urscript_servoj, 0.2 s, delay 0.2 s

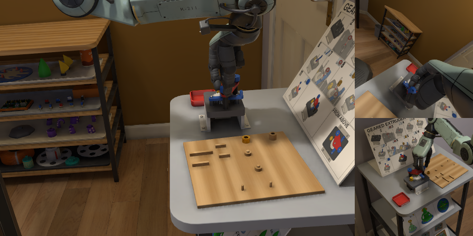R joints 28 20 74 35 -108 -108, 521 -121 123, 0 0 -100, 6 100 0, 19, tips 22 36 149, 32 74 149, 7 75 149, -14 52 67. Torso joints 825. Camera 193 -927 483, 22 86 -45, 96 -28 -7
servoj([0.4944, 0.3436, 1.2877, 0.6075, -1.8799, -1.8906])
rq_move(213)
set_thumb([0.022, 0.036, 0.149])
set_index([0.032, 0.074, 0.149])
set_middle([0.007, 0.075, 0.149])
set_ring([-0.014, 0.052, 0.067])
set_torso([0.825])

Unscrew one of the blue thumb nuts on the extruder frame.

servoj([0.5447, 0.1273, 1.5852, 0.6307, -1.5541, -1.3114])
rq_move(174)
set_thumb([0.020, 0.028, 0.148])
set_index([0.031, 0.085, 0.149])
set_middle([0.008, 0.083, 0.149])
set_ring([-0.013, 0.051, 0.073])
